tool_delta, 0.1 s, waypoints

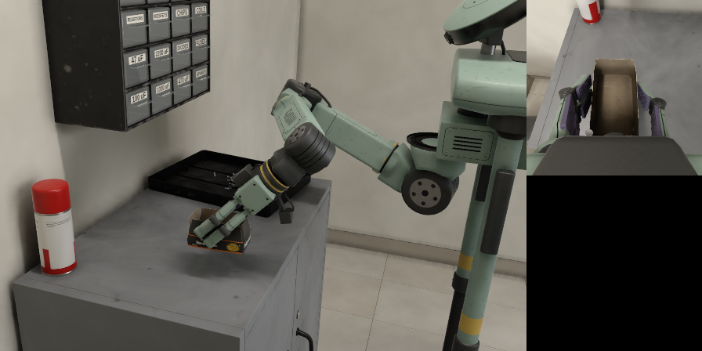R -79 465 934, -69 71 14, 21 2 98, 72. Camera 558, 1 36 93, 100 -3 0

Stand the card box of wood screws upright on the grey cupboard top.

R460416529496499503488
